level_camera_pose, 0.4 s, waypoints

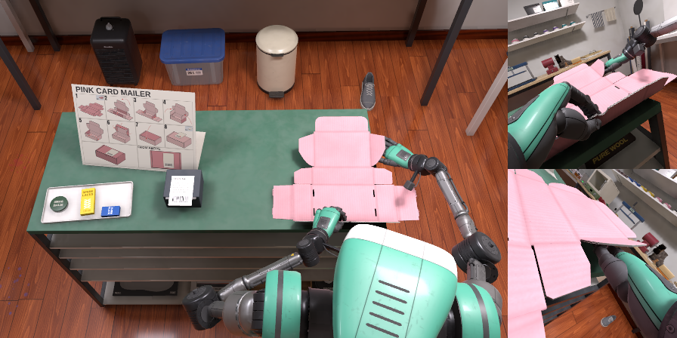R 434 1408 942, -22 93 29, -68 -35 64, 30, tips 55 104 74, 26 144 97, 4 153 102, -18 145 97, -39 122 85. L 250 1347 686, 46 81 36, -19 48 -85, 0, tips 16 -39 124, 24 -53 125, 8 -51 125, -10 -43 56, -22 -42 51. Base. Camera 2237, -2 83 55, 100 2 0
R609852485478593529432465564030t500500500i500500500m500500500r500500500l500500500 L563837421546581536481548415000t500500500i500500500m500500500r500500500l500500500 B500500500

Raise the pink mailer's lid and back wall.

R609852485479593529432465564029t500501500i501500500m500499500 L563837421546581535480548415003t500503500i500496499m500496499l501501501
